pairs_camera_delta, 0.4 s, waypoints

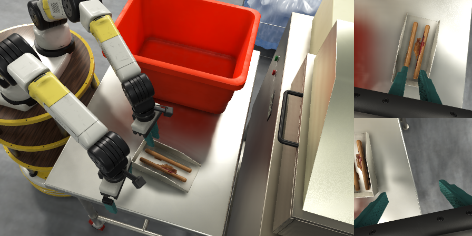R -170 221 965, -4 54 84, -28 80 -53, 110. L -83 75 1115, 10 60 79, -44 74 -50, 25. Camera 1982, 4 -54 -84

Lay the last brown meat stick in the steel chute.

R: position x=+0 y=+0 z=+0 rotation rx=-0.1 ry=+0.0 rz=+0.0 | L: position x=-9 y=-11 z=-18 rotation rx=+0.4 ry=-0.3 rz=+0.2
